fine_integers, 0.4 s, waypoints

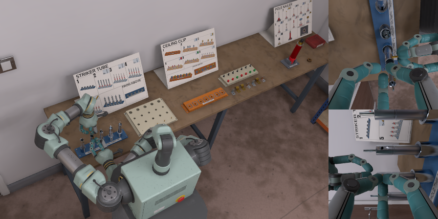R 487 84 107, 100 0 0, 0 50 -86, 0, tips 0 -9 146, 6 3 147, -8 4 146. L 532 95 147, 0 0 -100, -93 -37 0, 10, tips 0 13 147, 11 -6 146, -11 -6 147. Base. Camera -476 455 1687, 48 -40 -78, -52 -85 11
48677,8393,10747,-8181,14131,-8094,9,0,-862,14614,586,301,14665,-798,399,14627,53224,9514,14652,26012,-17580,6,983,0,1330,14698,1108,-649,14643,-1087,-638,14652,0,0,0

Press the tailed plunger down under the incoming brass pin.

48776,8575,10709,-8186,14134,-8094,0,-100,-362,14414,99,25,14383,-298,-1,14327,53217,9524,14610,26023,-17587,-2,1028,0,1357,14681,1132,-672,14657,-1111,-661,14666,2,-1,-1
